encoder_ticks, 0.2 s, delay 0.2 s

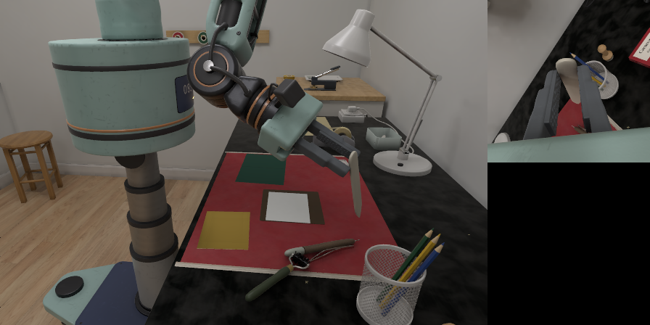R joints 26 69 -31 109 -27 -70 -118, 516 -448 245, 84 -33 -44, -52 -71 -47, 18. Torso joints 350. Camera 412 -828 418, -11 91 -41, 99 11 -1
2339,2832,1696,3289,1739,1249,710,18,350

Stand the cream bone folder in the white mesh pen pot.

2306,2876,1635,3223,1703,1190,580,0,350
